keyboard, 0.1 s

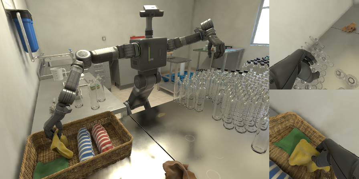R -416 494 586, 9 100 -1, -84 7 -54, 0, tips 12 44 122, 17 57 126, 4 56 125, -13 50 122, -27 51 109. L 521 181 977, 0 100 0, -32 0 95, 31, tips 15 -24 124, 21 -70 125, 4 -70 125, -13 -71 122, -28 -73 109. Base. Camera 604, -2 38 93, 100 4 0

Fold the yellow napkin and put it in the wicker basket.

R> a4 f3 k1 j1 L> x1
